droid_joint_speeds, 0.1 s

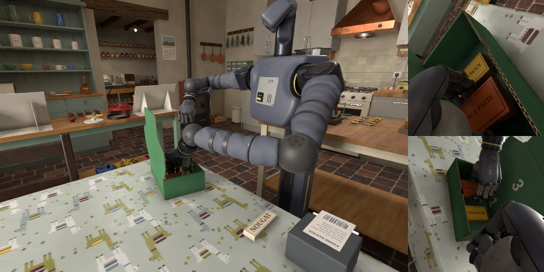R joints 63 74 -68 132 83 -55 -1, 401 -192 166, 0 0 -100, 54 84 0, 0, tips 21 44 80, 18 47 124, 6 43 75, -10 40 66, -22 39 60. L joints 57 31 -72 95 72 -54 -35, 524 21 39, 20 2 -98, -5 100 1, 53, tips 15 -14 124, 21 -82 125, 4 -81 126, -13 -81 122, -27 -77 109. Torso joints 651. Base. Camera 699 728 433, -35 -88 -30, -93 38 -1

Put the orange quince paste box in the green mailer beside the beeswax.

[0.00, -0.01, 0.00, -0.01, 0.00, -0.01, 0.00, 1.00, 0.000, 0.000, 0.000, 0.000, 0.000, 0.000, 0.000, 0.000, 0.000, 0.000, 0.000, 0.000, 0.000, 0.000, 0.000, -0.08, -0.02, -0.02, -0.10, -0.02, 0.08, -0.09, 0.61, 0.000, 0.000, 0.000, 0.000, 0.000, 0.000, 0.000, 0.000, 0.000, 0.000, 0.000, 0.000, 0.000, 0.000, 0.000, -0.001, 0.000, 0.000, 0.00]
